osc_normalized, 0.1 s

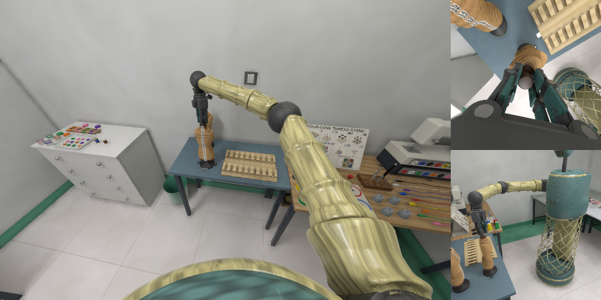R 967 -25 369, 0 0 -100, -94 -35 0, 24. Base. Head -10 40. Camera 135 -16 821, 75 -14 -64, -18 -98 0

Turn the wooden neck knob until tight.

[0.002, -0.001, 0.000, 0.002, 0.006, -0.308, 0.67, 0.000, 0.000, 0.000, 0.000, 0.000]
